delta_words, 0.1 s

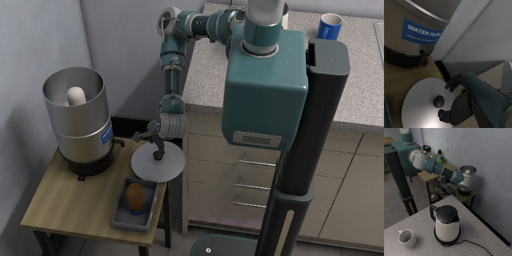R -96 1103 962, 0 100 0, -39 0 92, 51, tips 15 14 124, 24 81 125, 6 81 125, -10 40 66, -22 39 59. Base. Camera 1189, 1 72 69, 100 -2 0

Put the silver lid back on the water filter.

R down 28 away 1 tipaway 0 close 8t501508500i500496500m500496500r500500500l501500499 B500500500
